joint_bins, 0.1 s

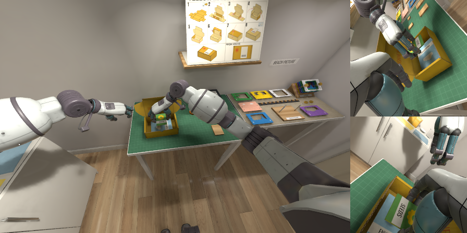R joints 61 29 -49 98 72 -75 -44, 661 6 107, 10 1 -99, -2 100 0, 62, tips 21 16 153, 30 98 155, 6 98 155. L joints 91 67 -89 117 71 -36 -29, 656 230 172, 41 11 -91, -26 96 -1, 54, tips 21 -21 153, 30 -95 155, 6 -95 155. Torso joints 516. Base. Head -9 49. Camera 166 -12 686, 65 -10 -75, -15 -99 0

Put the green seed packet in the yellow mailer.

127 126 125 123 126 130 124 101 128 128 128 128 128 128 128 128 128 128 128 128 128 128 128 128 115 128 128 128 128 128 128 128 128 128 128 128 128 128 128 128
